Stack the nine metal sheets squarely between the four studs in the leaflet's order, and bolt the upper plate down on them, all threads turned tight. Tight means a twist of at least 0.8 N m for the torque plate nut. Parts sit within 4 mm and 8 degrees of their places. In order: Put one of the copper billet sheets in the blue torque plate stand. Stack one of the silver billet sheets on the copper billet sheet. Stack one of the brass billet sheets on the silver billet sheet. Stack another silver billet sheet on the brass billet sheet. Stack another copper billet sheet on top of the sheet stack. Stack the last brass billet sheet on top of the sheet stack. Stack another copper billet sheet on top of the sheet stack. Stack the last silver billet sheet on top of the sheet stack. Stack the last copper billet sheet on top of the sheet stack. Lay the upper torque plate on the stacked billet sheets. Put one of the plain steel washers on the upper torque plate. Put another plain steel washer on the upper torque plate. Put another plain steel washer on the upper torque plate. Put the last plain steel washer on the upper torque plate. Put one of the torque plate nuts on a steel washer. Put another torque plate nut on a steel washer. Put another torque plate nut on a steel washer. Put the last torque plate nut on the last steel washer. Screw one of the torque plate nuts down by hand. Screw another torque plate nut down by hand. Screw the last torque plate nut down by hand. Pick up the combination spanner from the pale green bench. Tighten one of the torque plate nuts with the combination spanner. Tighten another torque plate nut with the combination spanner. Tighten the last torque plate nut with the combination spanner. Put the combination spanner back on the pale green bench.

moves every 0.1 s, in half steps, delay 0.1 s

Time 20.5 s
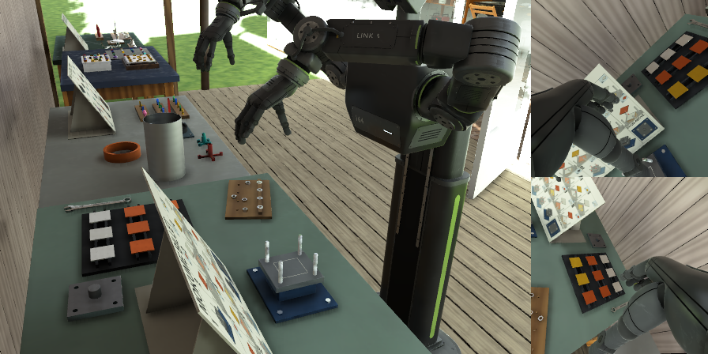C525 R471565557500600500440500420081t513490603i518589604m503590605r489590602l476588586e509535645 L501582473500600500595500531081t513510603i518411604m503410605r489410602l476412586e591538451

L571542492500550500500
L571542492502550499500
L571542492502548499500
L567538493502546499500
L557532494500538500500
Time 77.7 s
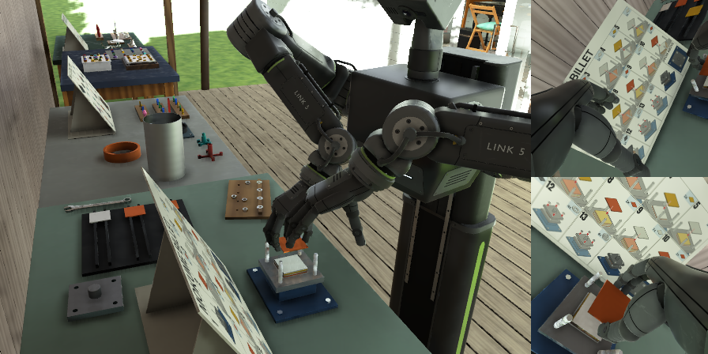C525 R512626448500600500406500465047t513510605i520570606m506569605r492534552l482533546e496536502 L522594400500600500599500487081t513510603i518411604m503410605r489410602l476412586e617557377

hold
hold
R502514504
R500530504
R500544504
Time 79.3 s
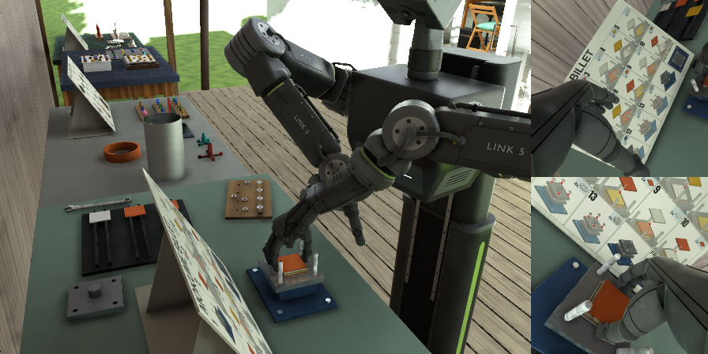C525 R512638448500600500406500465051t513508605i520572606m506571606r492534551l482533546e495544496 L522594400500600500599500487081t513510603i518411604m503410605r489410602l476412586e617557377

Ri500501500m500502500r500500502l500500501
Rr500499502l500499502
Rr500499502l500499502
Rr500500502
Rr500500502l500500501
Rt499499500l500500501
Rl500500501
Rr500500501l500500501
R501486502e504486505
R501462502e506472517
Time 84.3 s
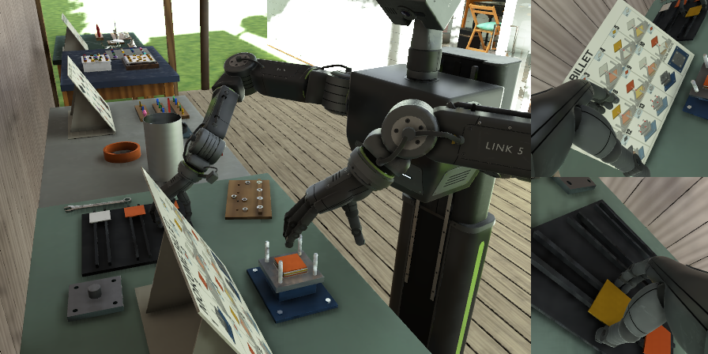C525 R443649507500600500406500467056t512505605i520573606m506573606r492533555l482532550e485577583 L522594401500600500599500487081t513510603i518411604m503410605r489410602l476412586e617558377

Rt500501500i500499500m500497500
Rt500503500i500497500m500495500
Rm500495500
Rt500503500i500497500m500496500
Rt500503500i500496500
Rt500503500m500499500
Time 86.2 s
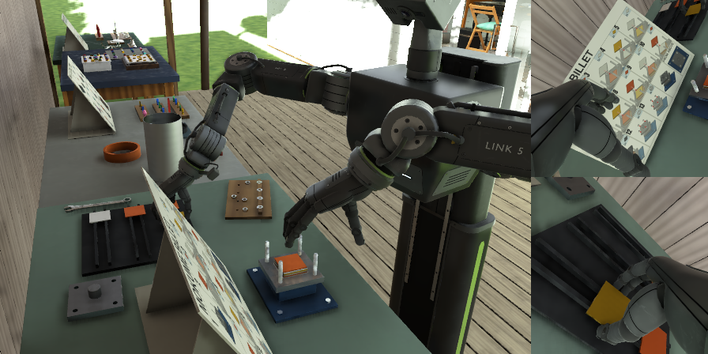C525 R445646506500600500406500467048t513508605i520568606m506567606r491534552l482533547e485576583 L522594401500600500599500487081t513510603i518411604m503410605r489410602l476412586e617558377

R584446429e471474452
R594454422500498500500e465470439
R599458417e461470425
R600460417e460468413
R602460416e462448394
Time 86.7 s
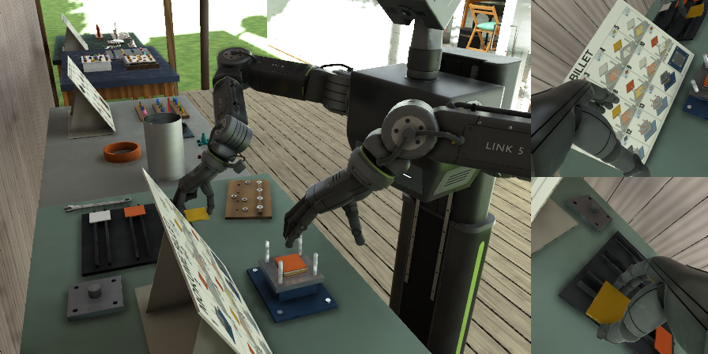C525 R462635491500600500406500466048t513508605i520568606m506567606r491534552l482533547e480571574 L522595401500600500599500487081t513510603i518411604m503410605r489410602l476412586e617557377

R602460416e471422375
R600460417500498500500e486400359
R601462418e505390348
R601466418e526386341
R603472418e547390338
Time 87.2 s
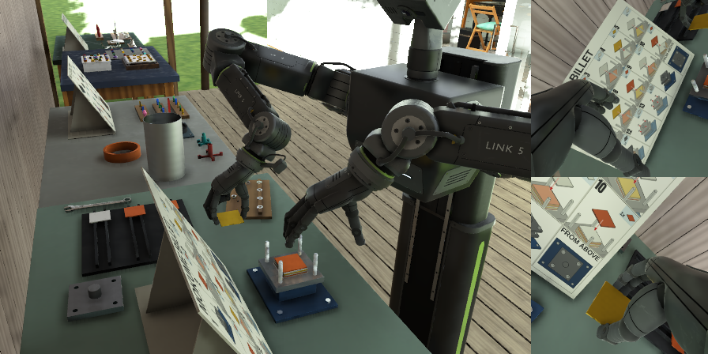C525 R483628473499600500406499466048t513508605i520568606m506567606r491534552l482533547e475556548 L522594401500600500599500487081t513510603i518411604m503410605r489410602l476412586e617557377

R602480416e569396339
R602486416500498500500e585410344
R600494417e583442359
R597498423e568476379
R579508437e547502406
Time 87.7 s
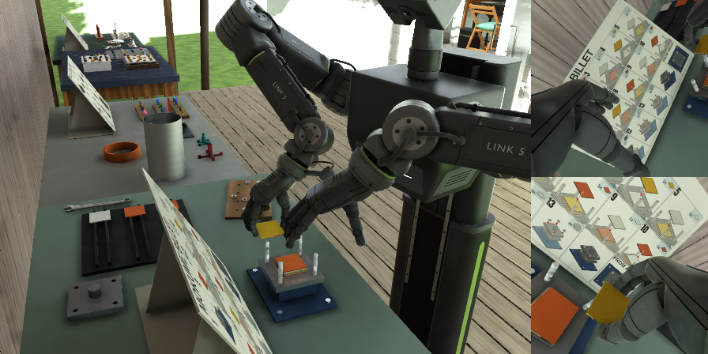C525 R503624456499600500406499465048t513508605i520568606m506567606r491534552l482533547e489536515 L522594400500600500599500487081t513510603i518411604m503410605r489410602l476412586e617557377

R557516456e530514431
R531516477
hold
hold
hold
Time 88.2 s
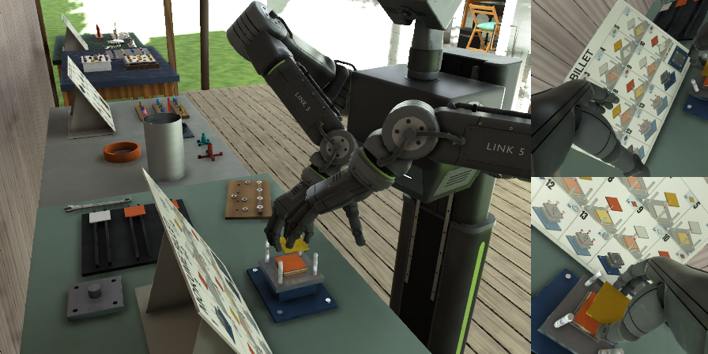C525 R513627448499600500406499465048t513508605i520568606m506567606r491534552l482533547e496537501 L522595400500600500599500487081t513510603i518411604m503410605r489410602l476412586e617557377

hold
hold
hold
R500498504
hold
hold
R500500504
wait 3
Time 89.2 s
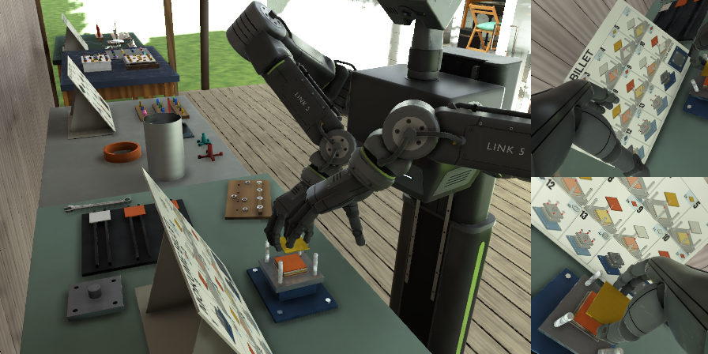C525 R512627448499600500406499465048t513508605i520568606m506567606r491534552l482533547e495537501 L522594400500600500599500487081t513510603i518411604m503410605r489410602l476412586e617557377

R499520503
R496542502499500498500
R496556502
R498556501
R499538503
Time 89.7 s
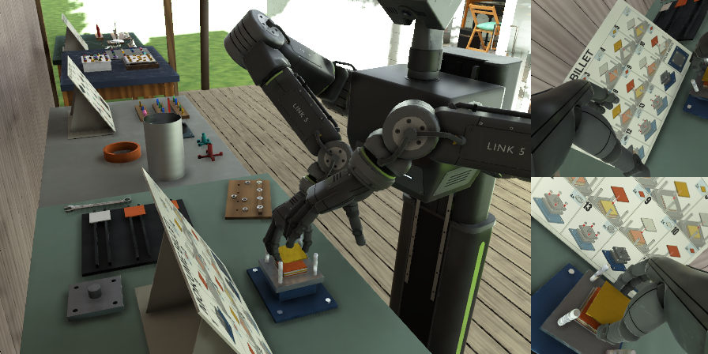C525 R512634448500600500406500465048t513508605i520568606m506567606r491534552l482533547e494541499 L522594400500600500599500487081t513510603i518411604m503410605r489410602l476412586e617557377

R502520504r500500499
Rt500501500m500499500r500500499
Rt500499500i500501500m500501500r500500501
Rt500498500i500502500m500502500r500500501
Rt500498500i500503500m500502500
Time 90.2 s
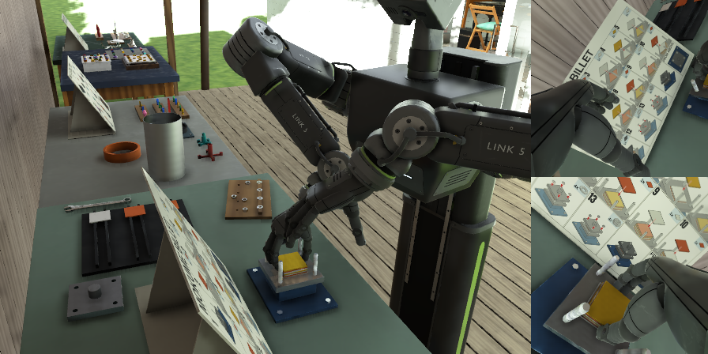C525 R512637448500600500406500465049t512507605i520569606m506568606r491534552l482533547e494544497 L522594400500600500599500487081t513510603i518411604m503410605r489410602l476412586e617557377

Rt500497500i500503500m500503500
Rt500498500i500504500m500505500r500500501l500500501
Rt500500499r500500502
Rt500501500l501499502
Rr500500502
Rm499500499l500500501
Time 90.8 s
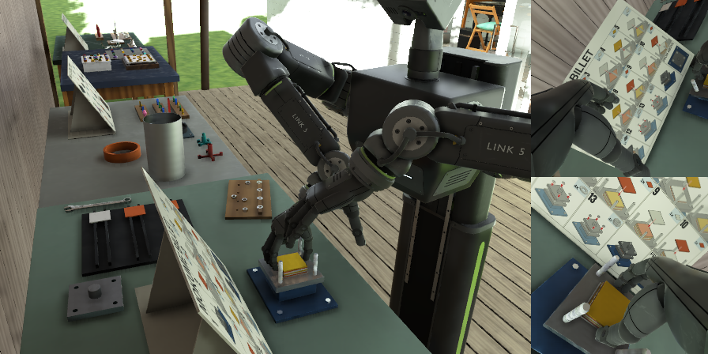C525 R512637448500600500406500465056t512505605i520574606m506574606r491534554l482532549e494544497 L522594400500600500599500487081t513510603i518411604m503410605r489410602l476412586e617557377

Rr500500501l500500501
Rr500500501
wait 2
R501476502e504480509
R498452505e505464524
R483430521e496448554
R464424541e486448584
R439444568e470460606
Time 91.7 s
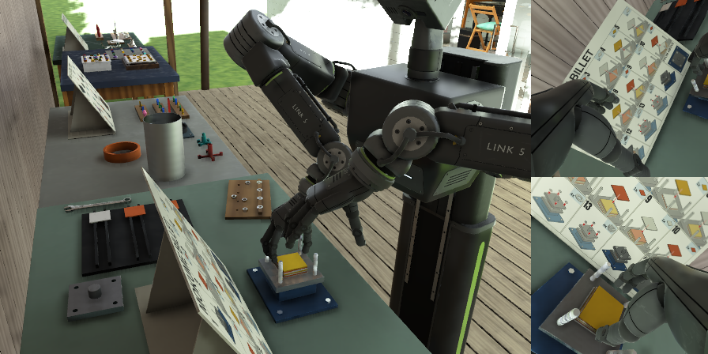C525 R511631449500600500406500465056t512506605i520574606m505574605r492534555l482532550e494539500 L522595400500600500599500487081t513510603i518411604m503410605r489410602l476412586e617557377

R421468587e460476619
R411492598e456492626
R407502600e461504630
R407508600e468512631
R408512602e468534642
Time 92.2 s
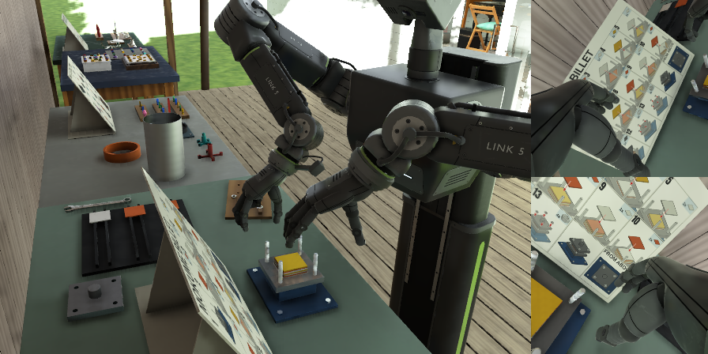C525 R496625465501600499406500465056t512506605i520574606m505574605r492534555l482532550e487534525 L522594400500600500599500487081t513510603i518411604m503410605r489410602l476412586e617557377

R410518601500502500500e465566655
R410522601e469598668
R408526602e484618672
R408526602501502502500e505626669
R408526602e527622655
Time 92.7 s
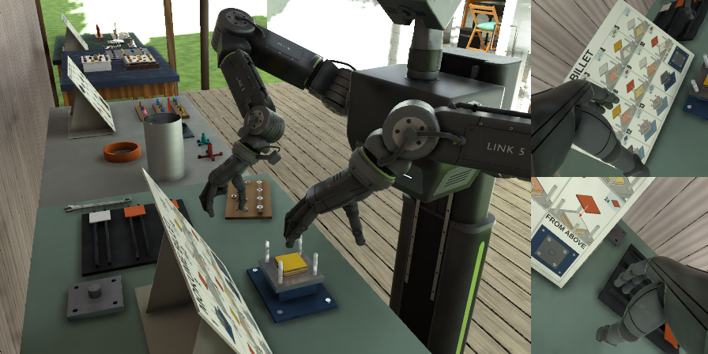C525 R476628485501600499406501465056t512506605i520574606m505574605r492534555l482532550e480548558 L522594400500600500599500487081t513510603i518411604m503410605r489410602l476412586e617558377

R408526602e544614638
R408524602501502502500e555600620
R407524600e558588597
R408524602501502502500e556570578
R410526601e553548559
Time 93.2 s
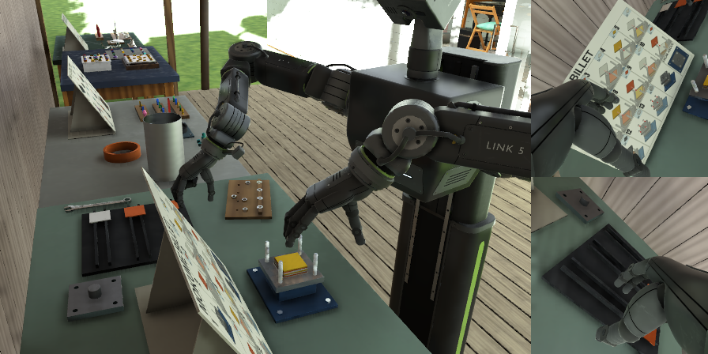C525 R457633505501600499406501466056t512506605i520574606m505574605r492534555l482532550e488571587 L522594401500600500599500487081t513510603i518411604m503410605r489410602l476412586e617558377

R411526598501502502500
R416526591
R436532571
R456534549
R479526525
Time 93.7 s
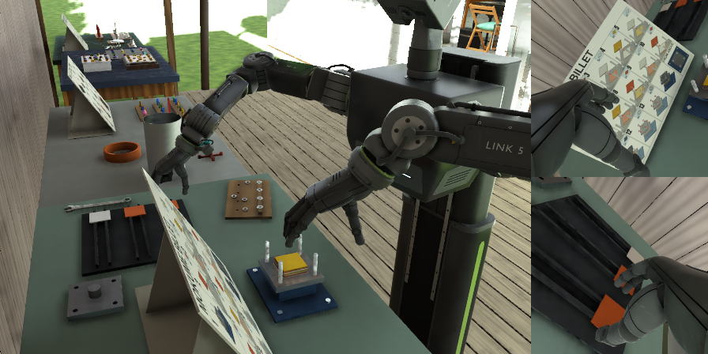C525 R439639524501600499406501467056t512506605i520574606m505574605r492534555l482532550e497578597 L522594401500600500599500487081t513510603i518411604m503410605r489410602l476412586e617558377

R492514510
hold
hold
hold
hold
hold
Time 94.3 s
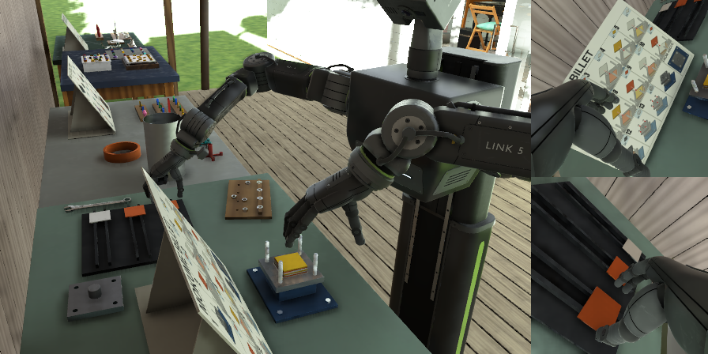C525 R436643527500600500406500467056t512506605i520574606m505574605r492534555l482532550e497579597 L522594401500600500599500487081t513510603i518411604m503410605r489410602l476412586e617557377

R503498497
hold
hold
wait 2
R504512500
R505524502501502502500
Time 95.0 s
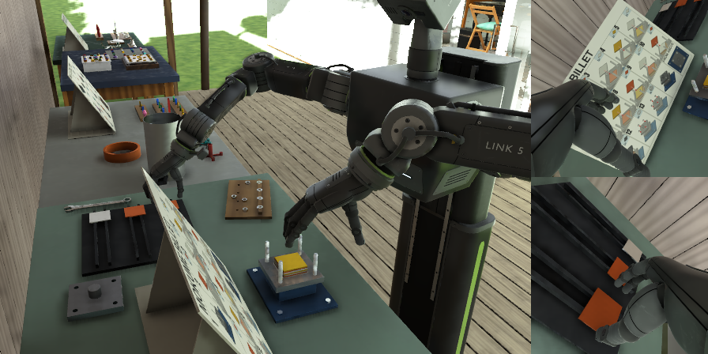C525 R436643527500600500406500467056t512506605i520574606m505574605r492534555l482532550e497578597 L522594401500600500599500487081t513510603i518411604m503410605r489410602l476412586e617557377

R505534502
R503532503
R503524501500500500500
R503512501
hold
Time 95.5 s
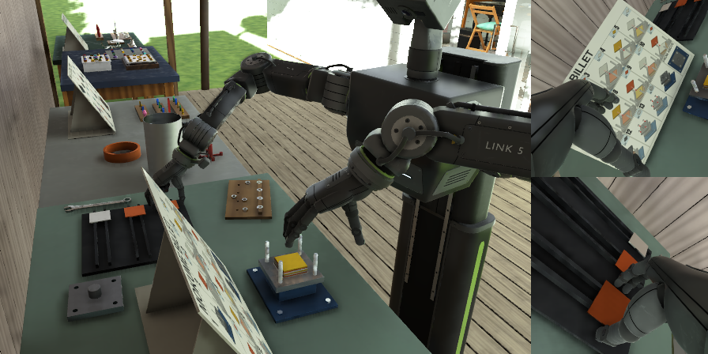C525 R436649527500600500405500468056t512506605i520574606m505574605r492534555l482532550e496579596 L522594401500600500599500487081t513510603i518411604m503410605r489410602l476412586e617557377

hold
Rt500501500i500498500m500497501
Rt500503500i500496500m500495501
Rm500495500
Rt500503500i500496500m500495500
Rt500503500i500496500
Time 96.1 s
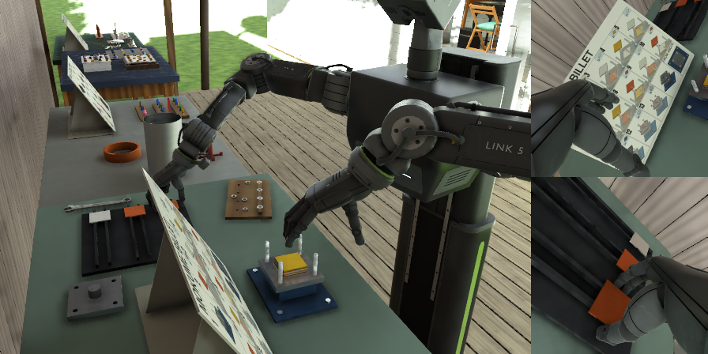C525 R436649527500600500405500467050t513508605i520571606m505570606r492534555l482532550e496579595 L522594401500600500599500487081t513510603i518411604m503410605r489410602l476412586e617557377

Rt500499500i499500500m500499500
Rt500503500i499499500m500498499r500500499
Rr500500498l500501498
Rt500505500
Rr500500498
Ri500498500r500500498l501500498
hold
Rr500501498
hold
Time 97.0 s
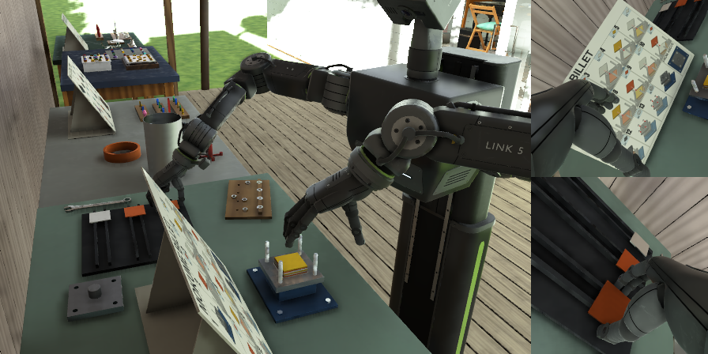C525 R436649527500600500405500467047t513508605i520568606m505568605r492534552l482533546e496579595 L522594401500600500599500487081t513510603i518411604m503410605r489410602l476412586e617557377

hold
R508476494
R518456483
R543444458
R566446432
R585454412
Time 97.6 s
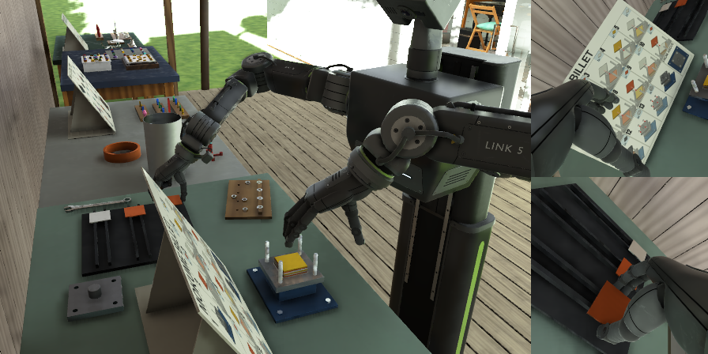C525 R440643523500600500405500467047t513508605i520568606m505568605r492535551l482533546e496579596 L522594401500600500599500487081t513510603i518411604m503410605r489410602l476412586e617557377

R592460403500498500500
R597464400
R597466400
R599466400e437468415
R599466400e435462396
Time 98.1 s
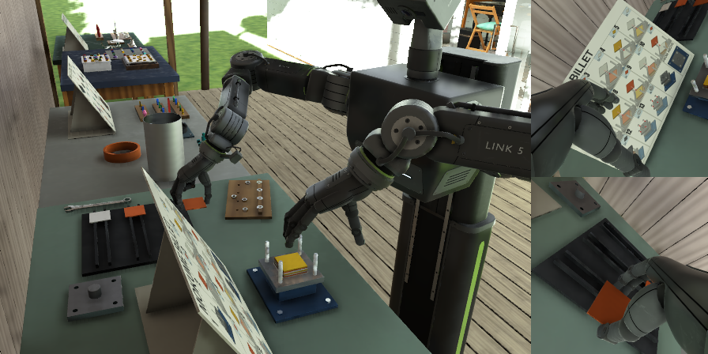C525 R459635503500600500406500467047t513508605i520568606m505568605r492535551l482533546e488575587 L522594401500600500599500487081t513510603i518411604m503410605r489410602l476412586e617557377

R599466400e437442377
R599466400500498500500e446422358
R599466400e462402339
R597468400e483388328
R600470401e508384320
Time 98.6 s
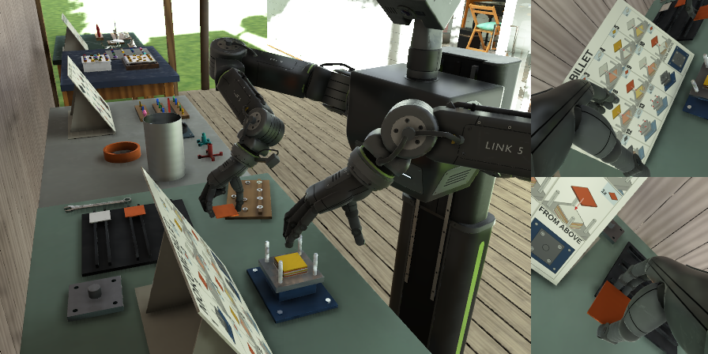C525 R479629482499600500406499466047t513508605i520568606m505568605r492535551l482533546e476563561 L522595401500600500599500488081t513510603i518411604m503410605r489410602l476412586e617557377

R598474402499498498500e536386319
R600482401e559392321
R599488400e577408326
R598492402e581438342
R594498407500498500500e587456359
